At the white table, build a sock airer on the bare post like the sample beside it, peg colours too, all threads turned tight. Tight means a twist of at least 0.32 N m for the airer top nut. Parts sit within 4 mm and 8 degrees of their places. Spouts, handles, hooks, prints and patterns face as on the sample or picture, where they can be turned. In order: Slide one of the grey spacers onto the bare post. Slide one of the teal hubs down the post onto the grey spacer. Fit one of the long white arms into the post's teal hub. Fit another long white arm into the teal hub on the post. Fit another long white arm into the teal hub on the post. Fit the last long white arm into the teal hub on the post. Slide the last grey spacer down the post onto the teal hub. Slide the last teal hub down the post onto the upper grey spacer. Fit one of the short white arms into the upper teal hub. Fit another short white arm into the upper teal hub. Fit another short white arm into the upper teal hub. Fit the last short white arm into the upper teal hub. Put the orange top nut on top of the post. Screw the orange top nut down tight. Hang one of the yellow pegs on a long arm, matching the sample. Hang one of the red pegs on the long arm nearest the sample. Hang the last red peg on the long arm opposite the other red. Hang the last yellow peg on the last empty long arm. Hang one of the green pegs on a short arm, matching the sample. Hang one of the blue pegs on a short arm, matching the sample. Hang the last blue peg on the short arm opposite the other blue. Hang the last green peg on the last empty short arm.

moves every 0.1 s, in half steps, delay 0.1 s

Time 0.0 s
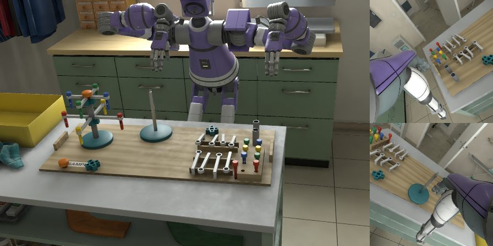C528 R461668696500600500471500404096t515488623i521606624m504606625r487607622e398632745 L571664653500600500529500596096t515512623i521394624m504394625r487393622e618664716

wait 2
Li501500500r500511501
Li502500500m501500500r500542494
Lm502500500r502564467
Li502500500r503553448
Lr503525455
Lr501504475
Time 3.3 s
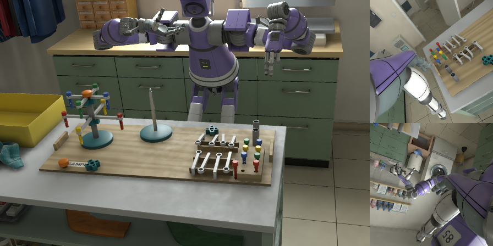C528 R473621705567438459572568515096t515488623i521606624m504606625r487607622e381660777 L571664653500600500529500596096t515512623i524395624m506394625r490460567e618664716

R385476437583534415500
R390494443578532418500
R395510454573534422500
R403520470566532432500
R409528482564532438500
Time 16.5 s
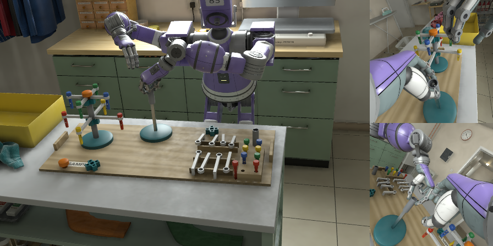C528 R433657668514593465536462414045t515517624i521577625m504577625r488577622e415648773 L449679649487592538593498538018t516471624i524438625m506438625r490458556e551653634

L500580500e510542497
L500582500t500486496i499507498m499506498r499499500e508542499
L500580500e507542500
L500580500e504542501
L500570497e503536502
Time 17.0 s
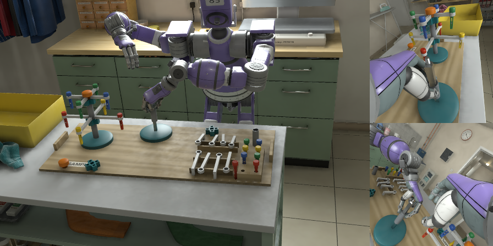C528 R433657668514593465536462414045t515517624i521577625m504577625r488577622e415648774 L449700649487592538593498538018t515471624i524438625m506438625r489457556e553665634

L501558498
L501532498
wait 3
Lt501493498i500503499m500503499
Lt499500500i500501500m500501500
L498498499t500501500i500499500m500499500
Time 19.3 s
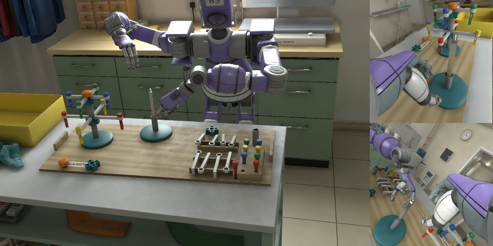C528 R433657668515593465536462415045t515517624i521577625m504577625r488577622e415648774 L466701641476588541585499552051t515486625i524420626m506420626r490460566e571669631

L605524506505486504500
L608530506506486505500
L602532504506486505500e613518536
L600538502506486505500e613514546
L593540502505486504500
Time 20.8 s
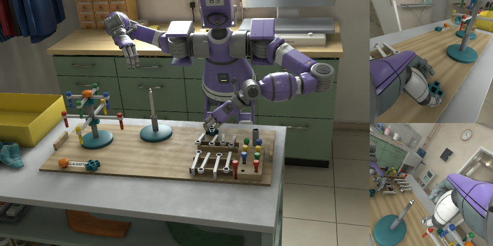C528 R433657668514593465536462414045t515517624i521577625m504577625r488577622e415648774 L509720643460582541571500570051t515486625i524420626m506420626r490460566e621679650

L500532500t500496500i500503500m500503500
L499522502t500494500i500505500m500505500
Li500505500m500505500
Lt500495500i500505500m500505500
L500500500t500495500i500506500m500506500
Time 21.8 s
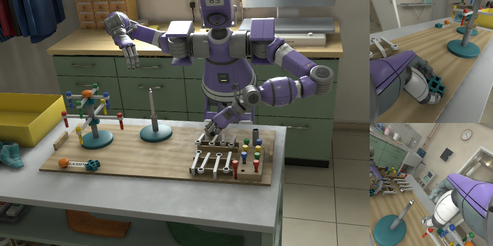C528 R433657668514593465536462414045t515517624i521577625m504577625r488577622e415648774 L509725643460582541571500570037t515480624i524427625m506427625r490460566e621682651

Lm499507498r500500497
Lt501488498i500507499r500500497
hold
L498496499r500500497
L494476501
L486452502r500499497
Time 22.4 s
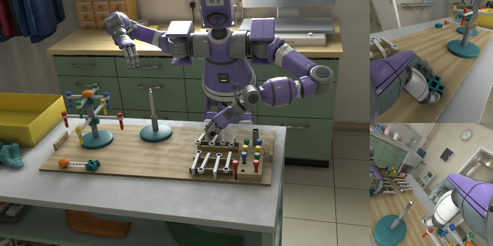C528 R433657668514593465536462414045t515517624i521577625m504577625r488577622e415648774 L509725643460582541571500570036t515479624i523428625m506428625r490460561e621682651

L466428505e473472470
L447418508500502500500
L432412511r500499498
L423412513
L419414512
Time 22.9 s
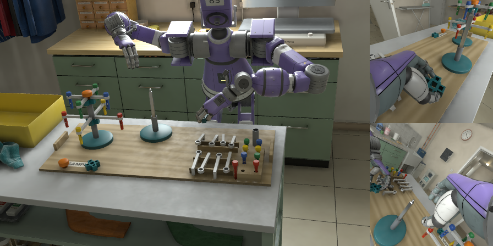C528 R433657668514593465536462414045t515517624i521577625m504577625r488577622e415648774 L499707644460582541572500569036t515479624i523428625m506428625r490458557e612676643

L419416512500500503500e411458459
L420416510
L424414508
L422410507
L424414506500500503500
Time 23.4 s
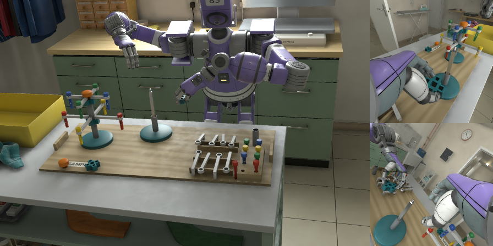C528 R433657668514593465536463414045t515517624i521577625m504577625r488577622e415648774 L479685647459581541572501569036t515479624i523428625m506428625r490458556e589666633

L419420505
L416432505e414446501
L418456506
L425480507
L444504505500498503500
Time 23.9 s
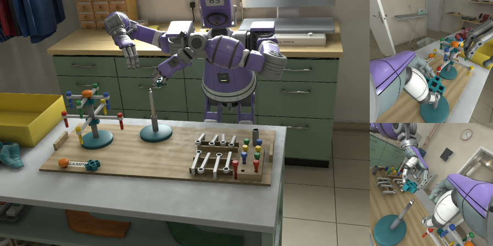C528 R433657668514593465536463414045t515517624i521577625m504577625r488577622e415648773 L458667648459581542572501569036t515479624i523428625m506428625r490458556e566653631

L465518504
L487518500
L497508500
hold
hold
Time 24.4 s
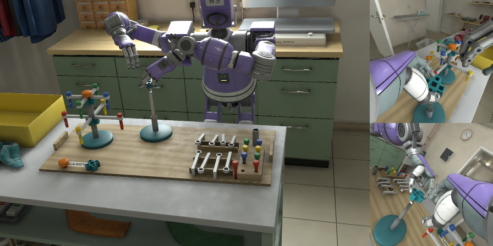C528 R433657668514593465536462414045t515517624i521577625m504577625r488577622e415648773 L449669649458581542572501570036t515479624i523428625m506428625r490458556e559654632

L498506499504500501500
L500512497507500500500
L500520497506500499500
L500526500
L500530500
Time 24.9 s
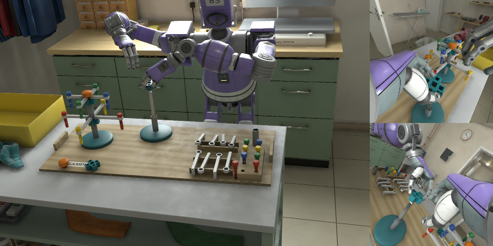C528 R433657668514593465536462414045t515517624i521577625m504577625r488577622e415648773 L449671649458579544572499570036t515479624i523428625m506428625r490458556e559656632

L500530500
L500534500
L500542500
L500556500e508526499
L500572500
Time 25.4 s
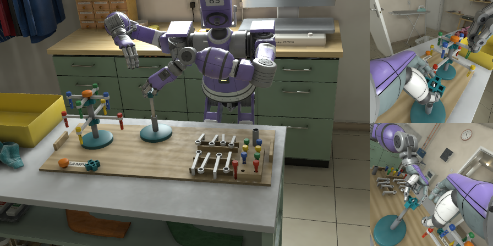C528 R433657668514593465536462414045t515517624i521577625m504577625r488577622e415648773 L449680649458579544572499570036t515479624i523428625m506428625r490458556e560661632

L500578500
L500578500500498500500
L500570500500494500500
L502556501500490500500
L502534501500492500500
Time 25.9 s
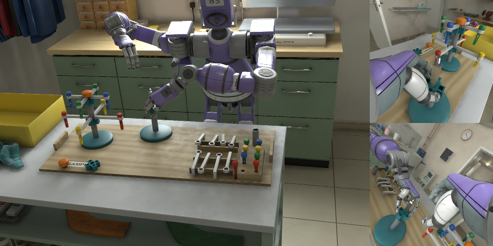C528 R433657668514593465536462414045t515517624i521577625m504577625r488577622e415648773 L449699649457579544571499571036t515479624i523428625m506428625r490458556e561672633

hold
hold
hold
Rt500499500i500502500
Rt500493501i501509502m500505501r500494498
Rt500483501i501516501m501514501r501477487
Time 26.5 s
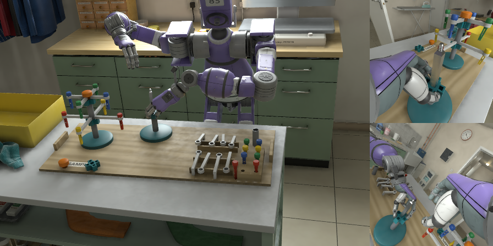C528 R433657668514593465536462414045t515517624i521577625m504577625r488577622e415648773 L449703649456579542568499573036t515479624i523428625m506428625r490458556e562675633

Rt500475499i502523499m502524500r502466467
Rt500477497i502520497m502524499r502471452
Rt500486498r502485462
hold
Rr500499493
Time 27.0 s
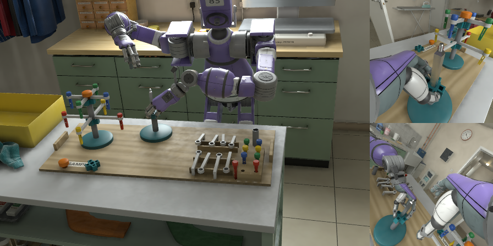C528 R433657668514593465536462414096t515489623i523604625m506604625r490540575e415648773 L449703649456579542568499573036t515479624i523428625m506428625r490458556e561675633

Ri500501500m500501500r500501495
Rr500501496 Lt501494499i500503499m500503499
L500498500t501500500i500501500m500501500
Lt500501500i500499500m500499500
Lt500501500i500498500m500498500
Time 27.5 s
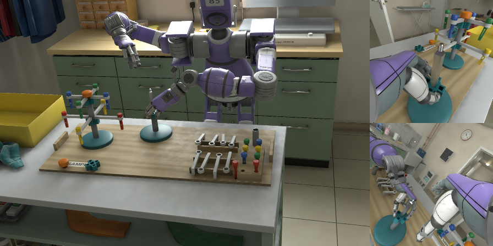C528 R433657668514593465536462414096t515488623i524606624m506606625r490540566e415648773 L449703649456579542568499573037t515479624i523428625m506427625r490458556e561675633

L500498500t500502500i500498500m500498500
L500494500t500503500i500497500m500497500
L501484498t500506500i500493500m500494500r500501504e500482497
L504470498498500499500i500494500r500501505
L516458495494500498500r500501505
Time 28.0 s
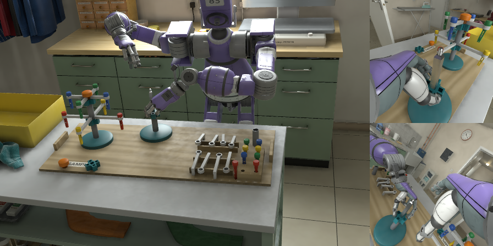C528 R433657668514593465536462414096t515488623i524606624m506606625r490540566e415648773 L449700649456579542568499573048t515484624i523422625m506422625r490459558e561674633

L538450489490500497500r500501506
R510506493500498500500t500510501i500495501m500494500 L563446479488500496500t500497500i500501500m500501500r500501505
R528514479503494500500t500516501i500489501m500489500 L580448472488502496500t501492500i500503500m500503500r500500503
R550526460507488500500t500515501i500487501m500488500 L591450471488502496500t500499500i501500500m500501500r500500502e585458496
R569536444509480502500t500512500i500488500m500488500 L598452468488502496500t500495500i500503500m500503500r500500501e595458503
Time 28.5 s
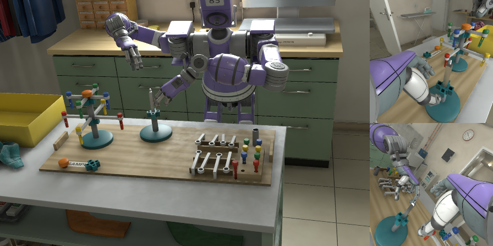C528 R436659666516593467538464415083t515500624i523598626m506598625r490540566e414648772 L463688644458584534568504573046t515482624i524421625m506421625r490460565e571665631

R581542435509476502500t500513500i500488500m500488500 L599456471490502497500t500502500i500502500
R586544432509476502500t500514500i500489500m500488500 L600456472490502497500t500501500
R589544431509476502500t500514500i500488500m500488500 L601462475489500494500
R590542430508476503500t500511500i500488500m500488500 L604458478488500496500
R588538428508476503500t500509500i500488500m500488500 L603462482488500496500e594480538
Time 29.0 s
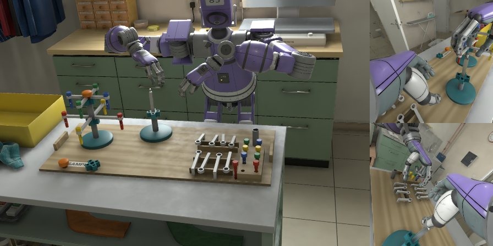C528 R458670649520596479556471422046t515519624i523579626m506580625r490540566e402655743 L490677637461588525569510572045t515483624i524423625m506424625r490460566e596657634

R591538428508476503500t500508500i500488500m500488500e515564336 L606462484486500495500e595480546
R589538427509476504500t500508500i500489500m500489500e529546350 L607464487486500495500e592484554
R586538427509476504500t501509498i500495499m500495499r500500499 L604464490485502496500e586490559
R588544426509474504500t500499500i500498500m500499500r500499500 L608468493485500496500e589498568
R582544426508474506500t500502499i500497499m500498499r500499500 L608470493484500495500m500499500e582498574
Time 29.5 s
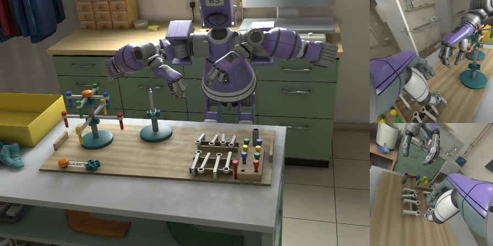C528 R481680631520598492573480434018t515531624i523564625m506565625r490540566e407670702 L517667633463592514569517570045t515483624i524423625m506424625r490460566e621654647

R580548425508474506500t501516495i499490497m500490497r500500498 L609474494482500494500e578500583
R580552422508474506500t500500501i500499500m500499500r500501500 L611476495482500494500
R576552422505474506500t500505499i500498500m500498500r500501500 L610482497482498494500
R573554422507474508500t499491503i501505502m500504502r500500502 L610486497481498496500
R572558424507474508500 L610488500479498494500
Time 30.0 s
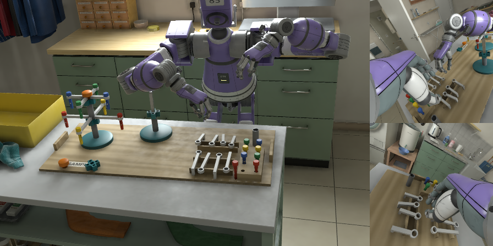C528 R502693612514599504587489452010t515536623i523560625m506562624r490541565e426676674 L546661632468595498569525567045t515483624i524423625m506423625r490460566e641654670

R573560422507474508500 L613488499479496494500
R500500497500500500500 L470502500506500502500
hold
hold
L501500498500500500500
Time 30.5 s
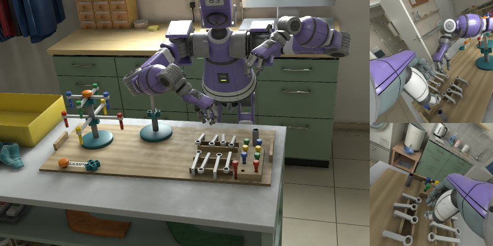C528 R504695608513599506589491455017t515531625i524563625m506563625r490540566e434675668 L551661631468595495569527567046t515483624i524423625m506423625r490460566e645655678

hold
R503500500 L501500498
R498500499500500500500e494486501
R500500500e488474503
Re486472505
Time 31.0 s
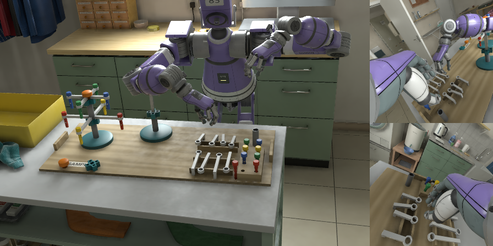C528 R504695608512599506589491456017t515531625i524563625m506563625r490540566e433675668 L551660631468595495569527567046t515484624i524423625m506423625r490460566e645655678

hold
hold
hold
hold
Re497492500
Re490470503
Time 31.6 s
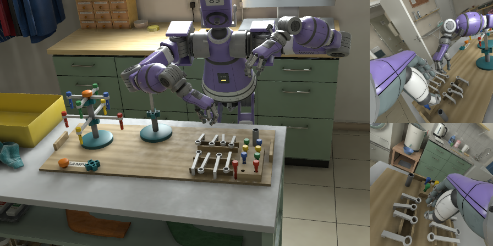C528 R505695608513599505589491456017t515531625i524563625m506563625r490540566e432671668 L551660631468595495569527567046t515484624i524423625m506423625r490460566e645655678

R500500500e488452503
Re485438506
Re492440504
Re492442507
Re499440504
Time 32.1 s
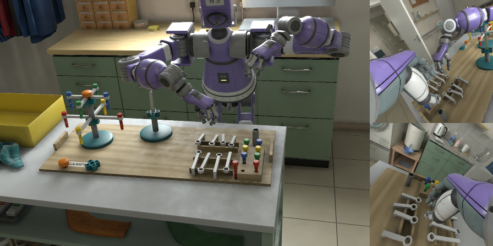C528 R505695608512599506589491456017t515531625i524563625m506563625r490540566e429659670 L551660631468595495569527567046t515484624i524423625m506423625r490460566e645655678

Re502442504
Re506440505 Le500498503
Re508444506
Re512454501
hold
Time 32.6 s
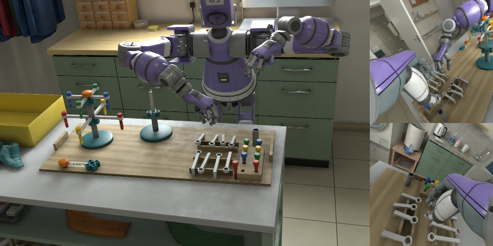C528 R505695608513599505589491456017t515531625i524563625m506563625r490540566e430644671 L551661631468595495569527567046t515484624i524423625m506423625r490460566e645655678

hold
hold
R516512485502494501500 L522498504496498499500
R532526467503488502500 L548496506491498498500
R553540449505480506500 L575492506487498498500
